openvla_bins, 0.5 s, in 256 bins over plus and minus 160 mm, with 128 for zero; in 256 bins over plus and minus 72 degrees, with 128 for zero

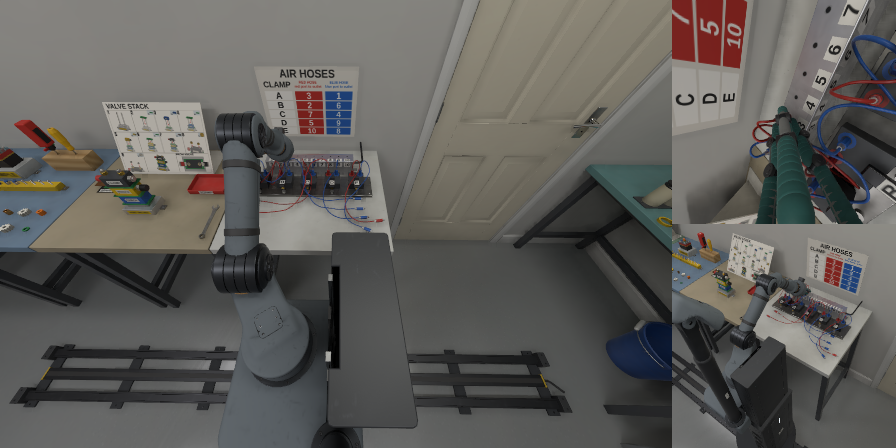R -215 -318 1009, -1 -19 98, 85 51 11, 20. Base. Head -89 52. Camera 1548, 0 -62 -79

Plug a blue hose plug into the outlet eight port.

129 133 103 128 128 127 43 128 128 128 128 128
